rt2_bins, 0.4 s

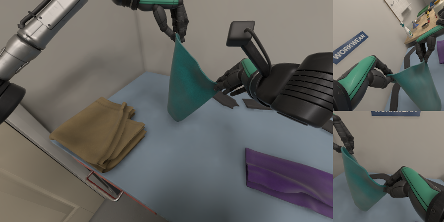R 512 -86 1032, 51 43 -75, 83 -48 29, 0, tips 16 40 125, 22 51 126, 4 48 126, -13 47 122, -28 49 109. L 605 35 1130, 21 -38 -90, -28 86 -43, 0, tips 17 -38 125, 22 -52 126, 8 -49 125, -12 -47 122, -28 -49 109. Base. Head 8 30. Camera 184 13 1223, 73 12 -67, 14 -99 -3

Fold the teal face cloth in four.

0 135 109 153 95 131 136 254 128 128 128 128 128 128 128 128 128 128 128 128 128 128 128 128 130 124 134 124 155 255 128 128 128 128 128 128 128 128 128 128 128 128 128 128 128 128 128 128 128 128
